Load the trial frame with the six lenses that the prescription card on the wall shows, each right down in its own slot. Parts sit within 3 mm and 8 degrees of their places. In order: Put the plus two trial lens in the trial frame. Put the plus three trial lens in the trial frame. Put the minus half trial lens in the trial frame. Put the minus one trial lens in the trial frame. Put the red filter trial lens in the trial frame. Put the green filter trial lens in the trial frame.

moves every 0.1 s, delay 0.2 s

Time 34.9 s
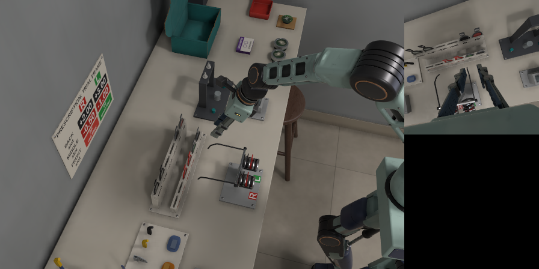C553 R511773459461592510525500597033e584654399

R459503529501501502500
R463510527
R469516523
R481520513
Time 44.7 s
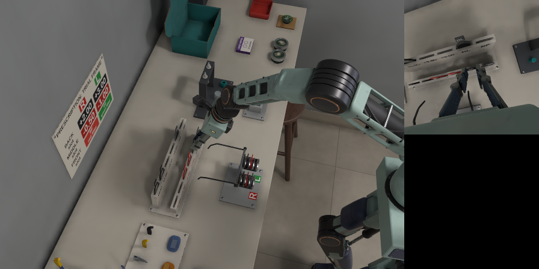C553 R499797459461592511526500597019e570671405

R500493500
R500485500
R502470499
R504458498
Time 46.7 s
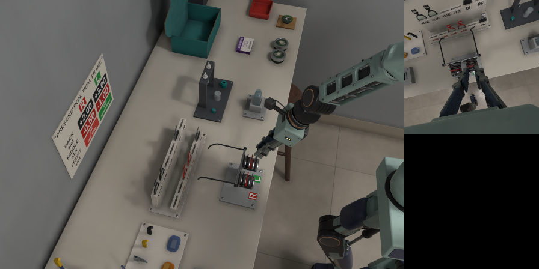C553 R548774434461592510526500597017e613636396

R501506500
hold
hold
R499500500
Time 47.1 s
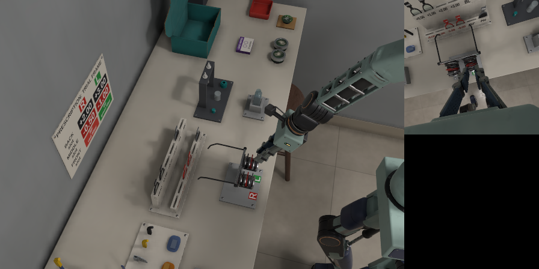C553 R548778434461592510526500597017e611638398

hold
R499501500
R499503499
R499505499
R500506499
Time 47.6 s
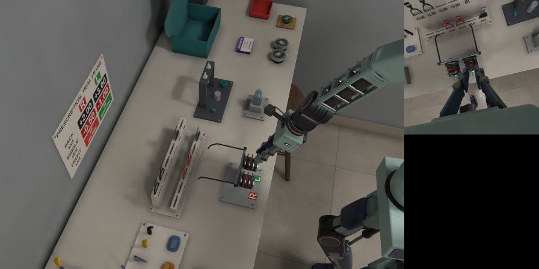C553 R548778434461592510526500597017e610638399

R500506500
R500505500
R500505500
R500505500
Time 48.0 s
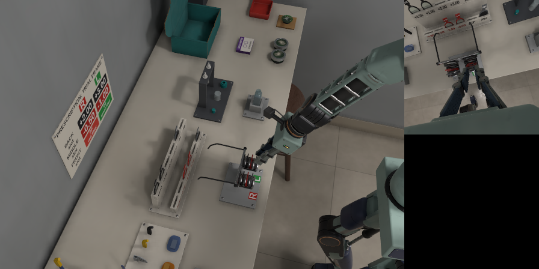C553 R548780434461592510526500597017e607639399

R500505500
R500506500
R500505500
hold
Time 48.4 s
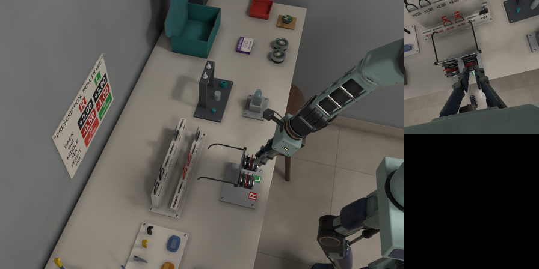C553 R548783434461592510526500597017e604640399

hold
R500501500500500500516
hold
hold
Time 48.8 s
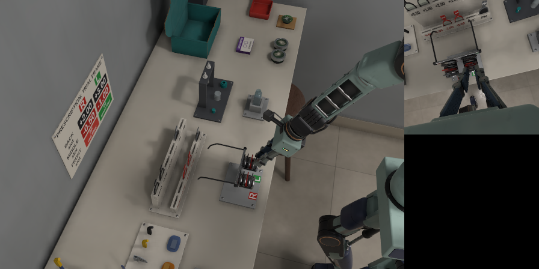C553 R548783434461592510526500597017e604641399

hold
hold
R500493499
R500485499
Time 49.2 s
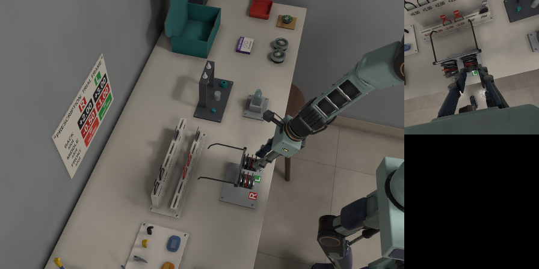C553 R548784434461592510526500597033e604641399

R502477499e525489496
R504472499e528488488
R505470498499500499500
R508470498
